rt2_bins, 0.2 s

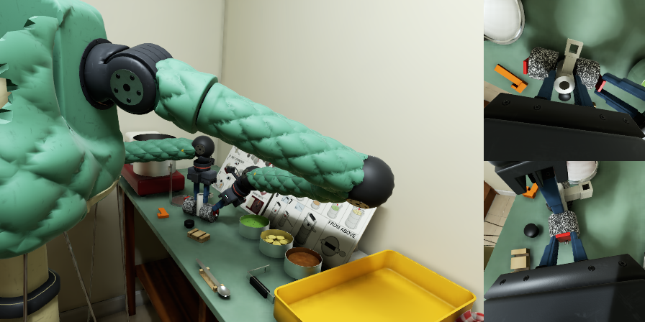R 550 -290 912, 21 66 -72, 95 -31 -1, 25. L 576 -209 922, 0 0 -100, -31 -95 0, 34. Base. Camera -616 -657 1442, 93 23 -27, 26 -96 7

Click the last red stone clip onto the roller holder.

0 128 128 126 128 128 128 255 128 128 128 128 128 128 200 128 128 128
